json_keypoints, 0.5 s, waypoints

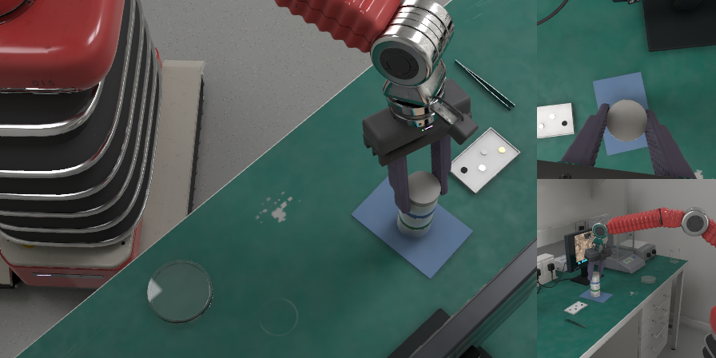R 418 700 113, 24 13 -96, 50 -86 0, 48. Camera 925 575 1209, -43 -7 -90, -6 100 -5
{"arm": {"points": [389.4, 684.3, 228.0, 401.1, 729.5, 112.5, 435.0, 671.1, 112.8]}}

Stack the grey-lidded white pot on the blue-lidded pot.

{"arm": {"points": [388.8, 683.9, 228.6, 387.3, 752.1, 113.0, 447.7, 648.0, 113.5]}}
